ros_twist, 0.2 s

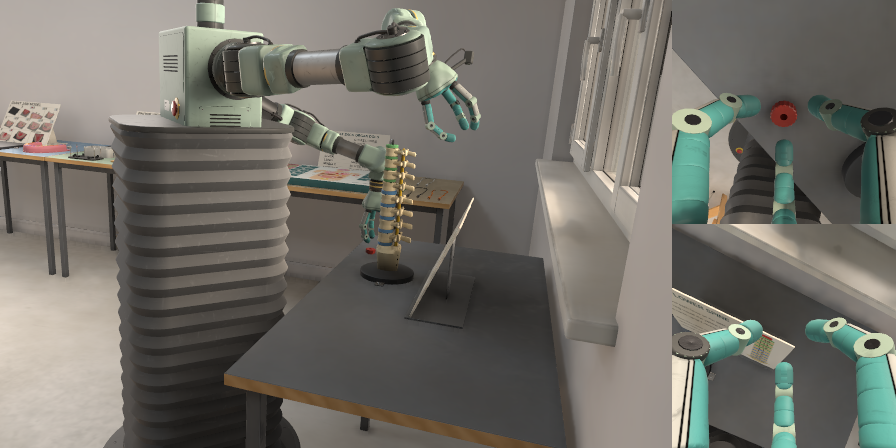R 452 -409 437, 52 -29 -80, -69 -69 -20, 44, tips 0 -30 146, 26 15 147, -26 15 146. L 568 76 51, 0 0 -100, 69 -72 0, 47, tips 0 32 146, 27 -16 147, -27 -16 147. Base. Camera -354 -1343 523, 47 85 -25, 88 -47 5

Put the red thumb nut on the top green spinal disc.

right_twist: {linear: {x: 0.000, y: 0.000, z: 0.000}, angular: {x: 0.00, y: 0.00, z: 0.00}}
right_gripper: {position: 0.044}
right_thumb: {thumb_x: 0.000, thumb_y: 0.000, thumb_z: 0.000}
right_index: {index_x: 0.000, index_y: 0.000, index_z: 0.000}
right_middle: {middle_x: 0.000, middle_y: 0.000, middle_z: 0.000}
left_twist: {linear: {x: -0.036, y: -0.007, z: -0.076}, angular: {x: 0.00, y: 0.00, z: 0.00}}
left_gripper: {position: 0.048}
left_thumb: {thumb_x: 0.000, thumb_y: 0.000, thumb_z: 0.000}
left_index: {index_x: 0.000, index_y: 0.000, index_z: 0.000}
left_middle: {middle_x: 0.000, middle_y: 0.000, middle_z: 0.000}
cmd_vel: {linear: {x: 0.000, y: 0.000}, angular: {z: 0.00}}
